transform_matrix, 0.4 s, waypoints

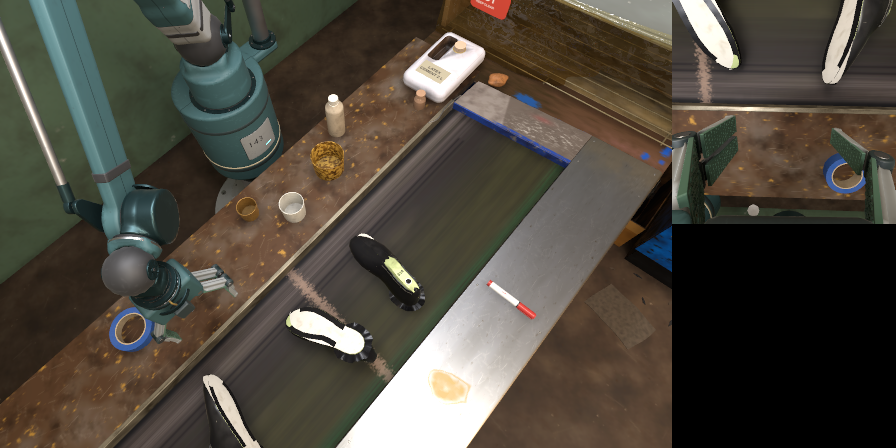R 523 -480 124, 2 2 -100, 0 -100 -2, 148. Camera 954 -373 1040, -34 27 -90, 73 68 -8
matrix: 1.000 -0.003 0.016 0.523 -0.003 -1.000 0.019 -0.480 0.016 -0.019 -1.000 0.124; gripper: 0.148

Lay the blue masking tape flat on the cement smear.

matrix: 1.000 -0.003 0.001 0.421 -0.003 -1.000 -0.001 -0.592 0.001 0.001 -1.000 0.093; gripper: 0.151
